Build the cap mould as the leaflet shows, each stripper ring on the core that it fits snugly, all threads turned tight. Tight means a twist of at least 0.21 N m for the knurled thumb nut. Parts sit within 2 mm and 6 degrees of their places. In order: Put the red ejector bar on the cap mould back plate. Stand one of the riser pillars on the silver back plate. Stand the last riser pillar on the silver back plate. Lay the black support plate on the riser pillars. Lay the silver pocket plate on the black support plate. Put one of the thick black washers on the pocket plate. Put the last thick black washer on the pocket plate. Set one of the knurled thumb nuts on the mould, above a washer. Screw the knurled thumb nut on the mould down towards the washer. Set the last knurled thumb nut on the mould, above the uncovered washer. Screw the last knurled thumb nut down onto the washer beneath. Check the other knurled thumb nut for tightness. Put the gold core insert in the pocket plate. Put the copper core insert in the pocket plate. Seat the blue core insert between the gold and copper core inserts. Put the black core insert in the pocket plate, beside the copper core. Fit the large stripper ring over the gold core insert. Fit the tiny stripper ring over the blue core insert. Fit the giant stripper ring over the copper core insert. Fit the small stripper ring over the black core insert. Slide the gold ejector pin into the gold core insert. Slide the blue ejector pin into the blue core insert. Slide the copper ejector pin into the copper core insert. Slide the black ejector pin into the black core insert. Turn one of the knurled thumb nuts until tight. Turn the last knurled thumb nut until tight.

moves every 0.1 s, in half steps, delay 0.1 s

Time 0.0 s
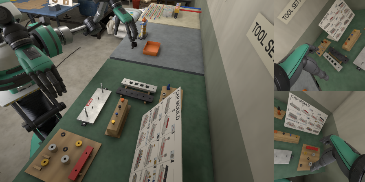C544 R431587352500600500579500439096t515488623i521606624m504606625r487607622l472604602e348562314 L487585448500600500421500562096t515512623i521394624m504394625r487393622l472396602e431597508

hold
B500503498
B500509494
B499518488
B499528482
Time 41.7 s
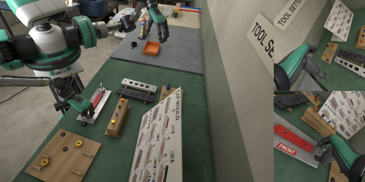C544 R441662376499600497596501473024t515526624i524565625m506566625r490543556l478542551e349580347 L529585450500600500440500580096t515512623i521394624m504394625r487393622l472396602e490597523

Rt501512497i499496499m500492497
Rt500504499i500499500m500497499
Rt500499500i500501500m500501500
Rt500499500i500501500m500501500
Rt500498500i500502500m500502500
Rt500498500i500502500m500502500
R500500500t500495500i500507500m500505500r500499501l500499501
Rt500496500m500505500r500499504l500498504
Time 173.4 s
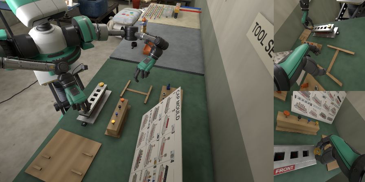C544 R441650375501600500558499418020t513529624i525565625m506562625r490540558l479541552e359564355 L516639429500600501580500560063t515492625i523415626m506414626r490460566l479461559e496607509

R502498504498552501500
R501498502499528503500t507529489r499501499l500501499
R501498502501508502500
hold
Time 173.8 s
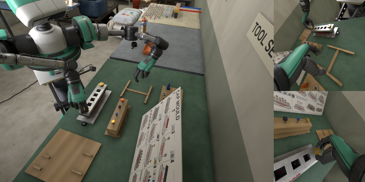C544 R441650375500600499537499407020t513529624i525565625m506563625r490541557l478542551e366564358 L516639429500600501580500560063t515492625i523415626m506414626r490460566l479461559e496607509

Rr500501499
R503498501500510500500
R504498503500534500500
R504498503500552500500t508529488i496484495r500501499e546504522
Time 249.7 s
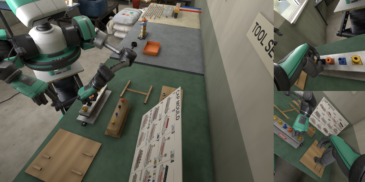C544 R416614354501600501599499486038t514520624i524574625m506574625r490540566l478539560e308579354 L444651385496600499598504519004t518467606i518441608m506455563r490457556l478458551e492628463

L500508500
L500504500
hold
hold
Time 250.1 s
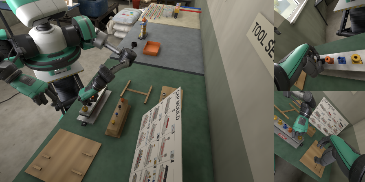C544 R416614354501600500599499486038t514520624i524574625m506574625r490540566l478539560e308579354 L444652385496600498598504519004t518467606i518441608m506455563r490457556l478458551e492628463

hold
hold
hold
hold
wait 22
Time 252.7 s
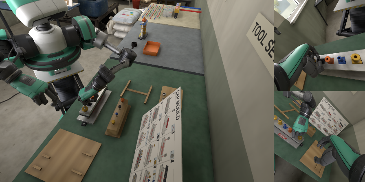C544 R416614354501600501599499486038t514520624i524574625m506574625r490540566l478539560e308579354 L444652385496600498598504519004t518467606i518441608m506455563r490457556l478458551e492628463

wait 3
Lt500497499i501504498
Lt500499500i500501500
Lt500501500i500499500
Lt500502500i500498500
Lt500503501i500497500
Lt500504501i500497500
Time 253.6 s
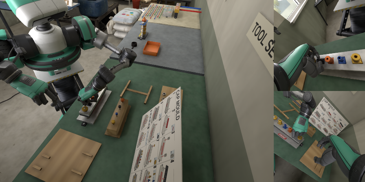C544 R416614354501600501599499486038t514520624i524574625m506574625r490540566l478539560e308579354 L444652385496600499598504519007t518469607i518439608m506455563r490457556l478458551e492628463

Lt500504500i499496500m500500501
Lt499501499m500501505r500500503l500500503
Lm500501506r500502506l501502505
Li500499500m500500506r500501504l501503506
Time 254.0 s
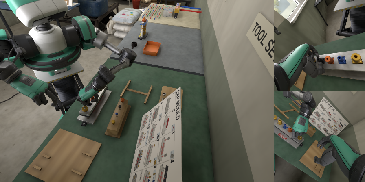C544 R416614354501600501599499486038t514520624i524574625m506574625r490540566l478539560e308579354 L444652385496600499598504519011t518471606i517436608m506456567r490457559l478459554e492628463

L500494500m500500506r500502505l500501503
L500484500m500501505r500502503l500500502
L498480501m500501504r500502503l500500502
L498488501r500500502
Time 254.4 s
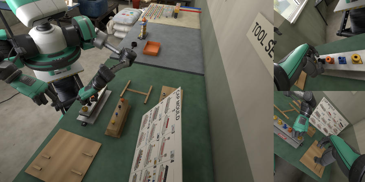C544 R416614354501600501599499486038t514520624i524574625m506574625r490540566l478539560e308579354 L444649385496600499598504519010t517471606i518435608m506456573r490460564l478460558e492627462

L500496500r500500502
Ll501500501
Lr500500501
Lt500501501i500499501m500500501
Lt501506509i499492510m499499508
Lt501519517i500477517m498491530
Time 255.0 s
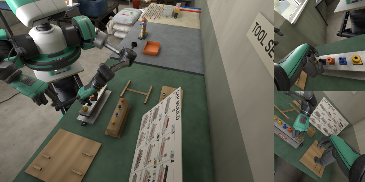C544 R416614354501600501599499486038t514520624i524574625m506574625r490540566l478539560e308579354 L444649385496600499598504519013t518473608i517433611m506457576r490460566l479460559e492627462

Lt499533516i504466514m499464547
Lt499532509i504472506m500442541
Lt498523501i506483500m501453521
Lt498511498i504493499m502468504
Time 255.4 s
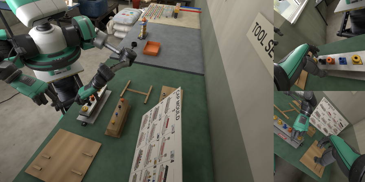C544 R416614354501600501599499486038t514520624i524574625m506574625r490540566l478539560e308579354 L444649385496600499598504519091t517508624i521397625m505407626r490460566l479460559e492627462

hold
hold
hold
L507478501500496500500
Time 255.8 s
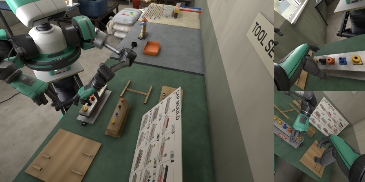C544 R416614354501600501599499486038t514520624i524574625m506574625r490540566l478539560e308579354 L444649385496600499598504519096t515512623i524394624m506394626r490460566l479460559e492627462

L521458501500490500500t500492502i500503501m500502500
L549456500502478499500t500486502i500508501m500508500e518472523
L580468501502464499500t500484501i500511501m500511500
L599486503500454500500t500488500i500512500m500511500
